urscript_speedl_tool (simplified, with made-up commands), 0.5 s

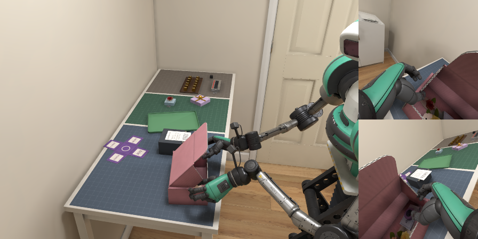R 88 787 1035, -81 53 -25, -27 6 96, 38, tips 15 23 124, 23 78 124, 7 74 124, -10 40 65, -22 40 58. L 49 792 837, -65 55 53, 60 -5 80, 35, tips 15 -23 125, 23 -71 125, 6 -75 125, -10 -40 65, -21 -39 57. Base. Camera 888, -1 51 86, 100 2 0

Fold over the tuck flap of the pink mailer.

right: speedl(in_tool([0.014, -0.034, -0.080, -0.01, -0.04, -0.12]), a=5)
right: rq_move(169)
right: set_thumb([0.001, 0.005, -0.001])
right: set_index([0.002, -0.003, 0.002])
right: set_middle([-0.002, -0.009, -0.001])
right: set_ring([0.000, 0.000, 0.002])
right: set_little([0.000, -0.001, 0.003])
left: speedl(in_tool([0.027, -0.008, -0.077, -0.17, -0.08, 0.24]), a=5)
left: rq_move(67)
left: set_thumb([-0.001, 0.043, 0.000])
left: set_index([0.000, -0.042, 0.001])
left: set_middle([0.000, -0.041, 0.000])
left: set_ring([0.000, 0.001, 0.002])
left: set_little([-0.001, 0.000, 0.005])
set_base([0.000, 0.000, 0.000])
